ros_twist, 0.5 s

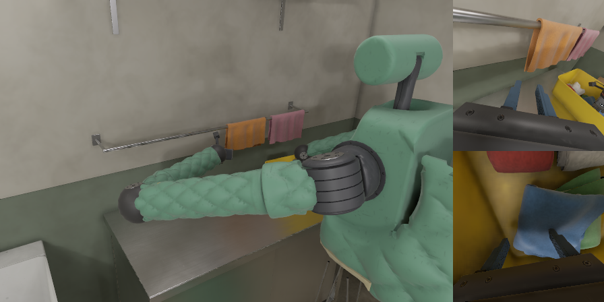R 654 -429 59, -10 2 -99, -20 -98 1, 80. L 871 -72 294, 62 -71 -35, -75 -66 0, 30. Base. Camera -270 881 948, 70 -59 -40, -64 -77 3

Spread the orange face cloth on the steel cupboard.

right_twist: {linear: {x: -0.002, y: -0.011, z: 0.120}, angular: {x: -0.01, y: 0.00, z: 0.00}}
right_gripper: {position: 0.074}
left_twist: {linear: {x: 0.000, y: 0.000, z: 0.000}, angular: {x: 0.00, y: 0.00, z: 0.00}}
left_gripper: {position: 0.030}
cmd_vel: {linear: {x: 0.000, y: 0.000}, angular: {z: 0.000}}
